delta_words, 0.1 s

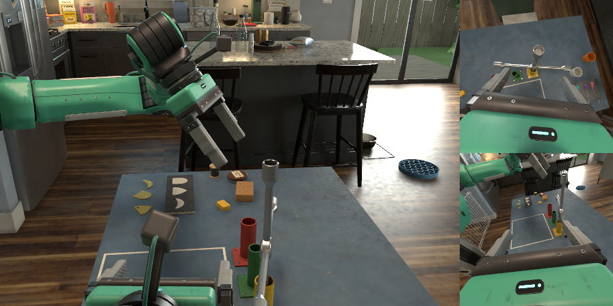R -64 313 382, 3 31 95, 100 -2 -2, 110. L 0 266 653, 57 81 -15, -26 0 -96, 110. Camera 644, 0 39 92, 100 -1 0

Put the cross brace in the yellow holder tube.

R right 0 tipaway 0 L left 1 up 5 away 1 tipaway 0
